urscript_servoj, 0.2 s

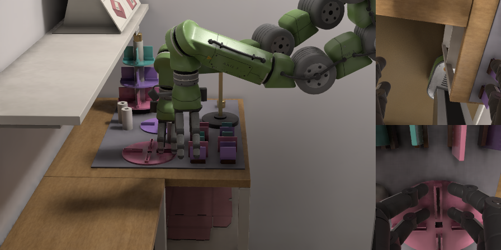R joints -35 29 20 44 143 110 78, 534 120 29, 5 1 -100, -21 98 0, 23, tips 18 -19 146, 18 19 147, -18 19 147, -18 -19 146. L joints 16 -31 83 60 122 145 -147, 431 301 134, 0 0 -100, 30 -95 0, 126, tips 18 74 147, 18 -74 147, -18 -74 147, -18 74 147. Torso joints 743. Base. Camera 88 1607 721, 23 -90 -37, -97 -25 -1
servoj([-0.6178, 0.5081, 0.3553, 0.7626, 2.5045, 1.9218, 1.3601]) # right
rq_move(209) # right
set_thumb([0.018, -0.019, 0.146]) # right
set_index([0.018, 0.019, 0.147]) # right
set_middle([-0.018, 0.019, 0.147]) # right
set_ring([-0.018, -0.019, 0.146]) # right
servoj([0.2873, -0.5496, 1.4514, 1.0413, 2.1360, 2.5307, -2.5593]) # left
rq_move(0) # left
set_thumb([0.018, 0.074, 0.147]) # left
set_index([0.018, -0.074, 0.147]) # left
set_middle([-0.018, -0.074, 0.147]) # left
set_ring([-0.018, 0.074, 0.147]) # left
set_torso([0.743])
set_base([0.000, 0.000, 0.0000])

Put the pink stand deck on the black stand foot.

servoj([-0.6177, 0.5106, 0.3474, 0.7605, 2.5115, 1.9077, 1.3666]) # right
set_thumb([0.018, -0.020, 0.146]) # right
set_index([0.018, 0.020, 0.147]) # right
set_middle([-0.018, 0.020, 0.147]) # right
set_ring([-0.018, -0.020, 0.146]) # right
set_base([0.000, 0.000, -0.0001])
